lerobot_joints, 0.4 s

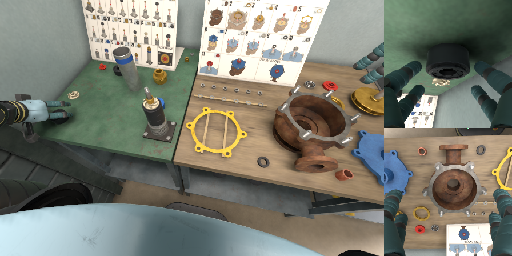R joints 136 61 -102 99 -62 114 132, 402 -299 1120, 0 0 -100, 0 100 0, 112, tips 19 -66 131, 19 66 131, -19 66 131, -19 -66 131. L joints 99 128 -108 123 65 -45 -68, 357 565 853, 60 22 -77, -34 94 0, 66, tips 19 41 131, 19 -41 131, -19 -41 131, -19 41 131. Torso joints 606. Base. Camera 119 15 1292, 52 11 -85, 21 -98 0
{"right_j1.pos": 136.0, "right_j2.pos": 61.1, "right_j3.pos": -101.7, "right_j4.pos": 99.4, "right_j5.pos": -62.4, "right_j6.pos": 114.4, "right_j7.pos": 132.1, "right_grip.pos": 100, "right_thumb_x.pos": 18.6, "right_thumb_y.pos": -65.9, "right_thumb_z.pos": 131.1, "right_index_x.pos": 18.6, "right_index_y.pos": 65.7, "right_index_z.pos": 131.2, "right_middle_x.pos": -18.6, "right_middle_y.pos": 65.7, "right_middle_z.pos": 131.2, "right_ring_x.pos": -18.6, "right_ring_y.pos": -65.7, "right_ring_z.pos": 131.2, "left_j1.pos": 98.7, "left_j2.pos": 128.4, "left_j3.pos": -108.3, "left_j4.pos": 122.8, "left_j5.pos": 65.2, "left_j6.pos": -45.4, "left_j7.pos": -67.7, "left_grip.pos": 59, "left_thumb_x.pos": 18.8, "left_thumb_y.pos": 40.9, "left_thumb_z.pos": 131.1, "left_index_x.pos": 18.6, "left_index_y.pos": -41.2, "left_index_z.pos": 131.2, "left_middle_x.pos": -18.6, "left_middle_y.pos": -40.9, "left_middle_z.pos": 131.3, "left_ring_x.pos": -18.6, "left_ring_y.pos": 40.7, "left_ring_z.pos": 131.4, "t1.pos": 606.3, "forward.pos": 0.0, "left.pos": 0.0, "turn_left.pos": 0.0}

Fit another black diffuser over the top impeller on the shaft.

{"right_j1.pos": 136.0, "right_j2.pos": 61.1, "right_j3.pos": -101.7, "right_j4.pos": 99.4, "right_j5.pos": -62.4, "right_j6.pos": 114.4, "right_j7.pos": 132.1, "right_grip.pos": 100, "right_thumb_x.pos": 18.6, "right_thumb_y.pos": -65.8, "right_thumb_z.pos": 131.2, "right_index_x.pos": 18.6, "right_index_y.pos": 65.7, "right_index_z.pos": 131.2, "right_middle_x.pos": -18.6, "right_middle_y.pos": 65.7, "right_middle_z.pos": 131.2, "right_ring_x.pos": -18.6, "right_ring_y.pos": -65.7, "right_ring_z.pos": 131.2, "left_j1.pos": 98.7, "left_j2.pos": 128.4, "left_j3.pos": -108.3, "left_j4.pos": 122.8, "left_j5.pos": 65.2, "left_j6.pos": -45.4, "left_j7.pos": -67.8, "left_grip.pos": 31, "left_thumb_x.pos": 18.8, "left_thumb_y.pos": 28.9, "left_thumb_z.pos": 131.3, "left_index_x.pos": 18.6, "left_index_y.pos": -30.2, "left_index_z.pos": 131.3, "left_middle_x.pos": -18.6, "left_middle_y.pos": -22.8, "left_middle_z.pos": 131.4, "left_ring_x.pos": -18.6, "left_ring_y.pos": 22.9, "left_ring_z.pos": 131.5, "t1.pos": 606.3, "forward.pos": -0.1, "left.pos": -0.1, "turn_left.pos": 0.0}
